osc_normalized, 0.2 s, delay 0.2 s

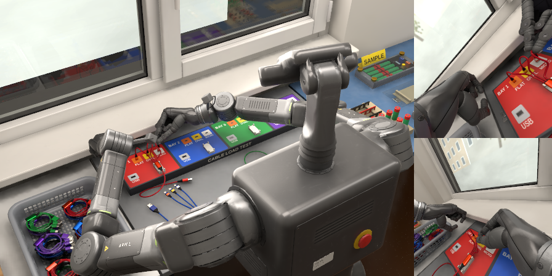R 612 47 95, -18 82 -54, 94 31 16, 0, tips 15 37 126, 17 51 125, 6 44 68, -10 41 60, -22 41 55. L 624 202 66, 18 6 -98, -98 15 -16, 5, tips 18 -32 106, 18 -62 108, 6 -44 74, -10 -40 66, -21 -39 60. Base. Camera -482 551 1160, 64 -39 -67, -52 -85 0

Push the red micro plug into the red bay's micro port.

[0.000, 0.000, 0.000, 0.000, 0.000, 0.000, 1.00, 0.000, 0.000, 0.000, 0.000, 0.000, 0.000, 0.000, 0.000, 0.000, 0.000, 0.000, 0.000, 0.000, 0.000, 0.000, 0.000, 0.000, 0.000, 0.000, 0.000, 0.000, 0.89, 0.000, 0.000, 0.000, 0.000, 0.000, 0.000, 0.000, 0.000, 0.000, 0.000, 0.000, 0.000, 0.000, 0.000, 0.000, 0.000, 0.000, 0.000]
